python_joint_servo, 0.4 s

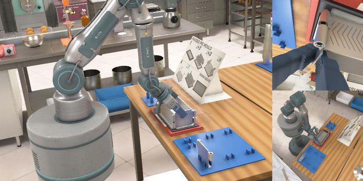R joints 16 37 142 -6 -38 0, 498 -116 69, 62 -11 -78, 16 99 0, 2. Torso joints 287. Camera -304 -1357 830, 39 84 -39, 89 -45 -8
arm.servo_j([0.279, 0.648, 2.473, -0.113, -0.662, -0.002])
arm.gripper.move(0.002)
torso.move(0.287)

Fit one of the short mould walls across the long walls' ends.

arm.servo_j([0.279, 0.671, 2.468, -0.113, -0.679, -0.003])
arm.gripper.move(0.000)
